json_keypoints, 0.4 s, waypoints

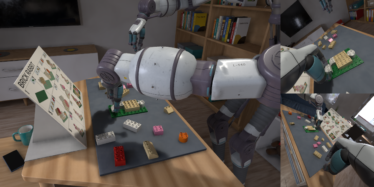R 509 -424 181, 0 0 -100, 85 52 0, 4, tips 21 40 153, 24 75 155, 8 54 93. L 739 -22 52, 0 -4 -100, 1 100 -4, 13, tips 21 -35 153, 23 -80 155, 9 -55 78. Camera 864 662 471, -29 -84 -47, -95 32 1
{"right": {"points": [509.2, -424.2, 300.8, 498.8, -430.7, 180.8, 519.2, -418.2, 180.8], "thumb": [21.3, 40.4, 153.5], "index": [24.0, 75.1, 155.1], "middle": [8.2, 54.4, 92.9]}, "left": {"points": [739.3, -17.8, 171.9, 739.1, -5.7, 51.4, 738.9, -38.4, 52.5], "thumb": [21.3, -34.7, 152.9], "index": [23.2, -80.3, 154.7], "middle": [8.8, -55.4, 78.3]}}

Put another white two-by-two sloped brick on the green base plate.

{"right": {"points": [509.1, -424.1, 300.8, 498.6, -430.7, 180.9, 519.1, -418.1, 180.8], "thumb": [21.4, 40.2, 153.3], "index": [24.0, 75.3, 155.1], "middle": [8.4, 54.4, 93.2]}, "left": {"points": [738.1, -16.5, 161.7, 738.0, -10.9, 41.4, 737.9, -30.9, 42.2], "thumb": [22.5, -40.8, 151.4], "index": [24.1, -73.3, 153.2], "middle": [8.8, -55.4, 78.2]}}
